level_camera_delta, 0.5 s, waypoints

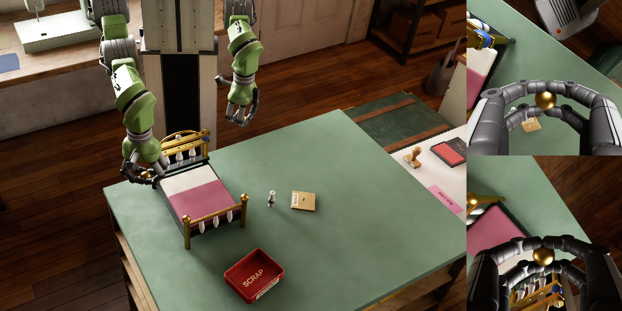R -197 943 896, 0 100 -1, -99 1 15, 0, tips 18 -9 130, 18 6 130, -18 6 130, -18 -7 130. L 58 948 1152, 0 100 0, 50 0 87, 0, tips 19 8 129, 18 -4 130, -18 -5 130, -18 8 130. Base. Camera 1117, 2 69 73, 100 -3 0

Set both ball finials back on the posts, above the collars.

R497479586500434500500t500508495i500486492m500487492r500513492 L447474479500367500500t500493495i500513491m500513492r500486491 B500500500
